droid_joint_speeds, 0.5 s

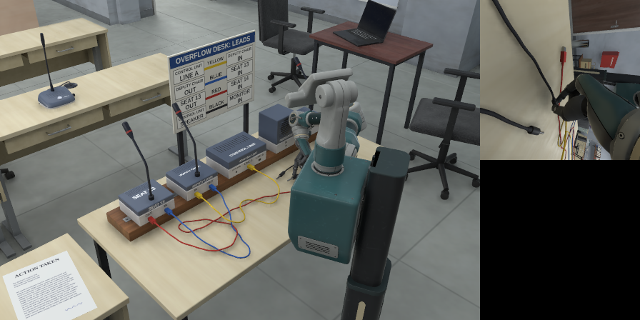R joints 10 84 -38 55 -56 106 -35, 269 -547 35, 30 60 -74, -94 33 -12, 0, tips 18 37 125, 16 59 126, 7 44 64, -10 41 58, -22 41 53. Torso joints 649. Base. Camera -131 993 1128, 32 -77 -55, -92 -39 0

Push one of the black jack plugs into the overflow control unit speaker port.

[0.02, -0.07, 0.00, -0.06, -0.06, -0.01, -0.03, 1.00, -0.002, 0.000, 0.001, 0.000, 0.002, 0.000, 0.000, 0.002, -0.002, -0.002, 0.003, -0.004, -0.001, 0.002, -0.004, 0.000, 0.000, 0.000, 0.000]
